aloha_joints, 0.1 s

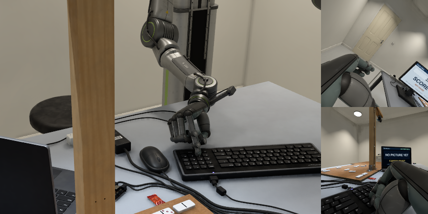R joints 18 21 61 -62 -45 129, 726 -604 31, 70 -30 -65, 8 -87 49, 0, tips 25 53 96, 20 57 148, 7 51 88, -11 48 79, -26 46 71. L joints 10 40 92 91 -34 27, 687 373 251, 35 -89 -28, -93 -35 -5, 114, tips 18 13 147, 25 -124 148, 5 -124 149, -15 -125 145, -33 -123 122. Torso joints 789. Camera 1577 -1309 636, -76 52 -40, 55 83 3
[0.176, 0.694, 1.611, 1.581, -0.596, 0.479, 1.00, 0.018, 0.013, 0.147, 0.025, -0.124, 0.148, 0.005, -0.124, 0.149, -0.015, -0.125, 0.145, -0.033, -0.123, 0.122, 0.306, 0.362, 1.062, -1.074, -0.788, 2.257, 0.00, 0.025, 0.053, 0.096, 0.020, 0.057, 0.148, 0.007, 0.051, 0.088, -0.011, 0.048, 0.079, -0.026, 0.046, 0.071, 0.789]

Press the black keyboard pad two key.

[0.176, 0.694, 1.612, 1.581, -0.596, 0.479, 1.00, 0.018, 0.013, 0.147, 0.025, -0.124, 0.148, 0.005, -0.124, 0.149, -0.015, -0.125, 0.145, -0.033, -0.123, 0.122, 0.292, 0.381, 1.108, -1.026, -0.797, 2.213, 0.00, 0.025, 0.053, 0.096, 0.021, 0.057, 0.148, 0.007, 0.051, 0.088, -0.011, 0.048, 0.079, -0.026, 0.046, 0.071, 0.789]
